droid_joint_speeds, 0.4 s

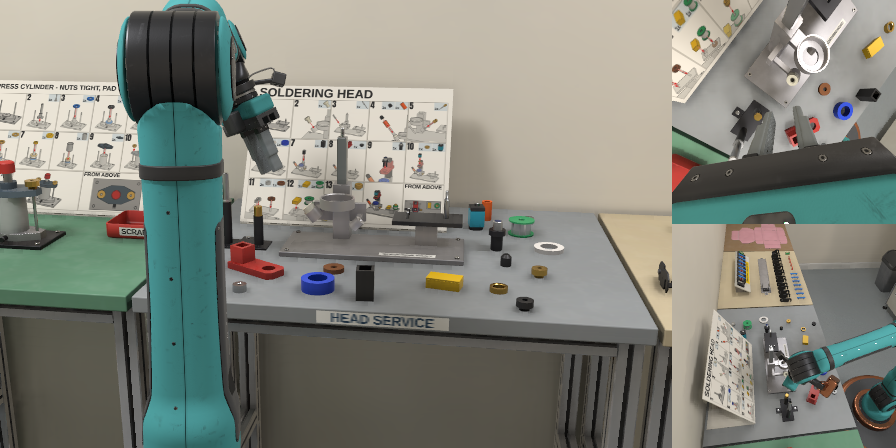R joints -35 0 97 -23 88 -129, 585 257 159, 16 -36 -92, -29 -91 30, 26. Camera -568 -568 468, 82 49 -28, 51 -86 0

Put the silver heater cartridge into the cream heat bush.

[-0.01, 0.05, -0.19, 0.55, 0.03, -0.40, 0.76]
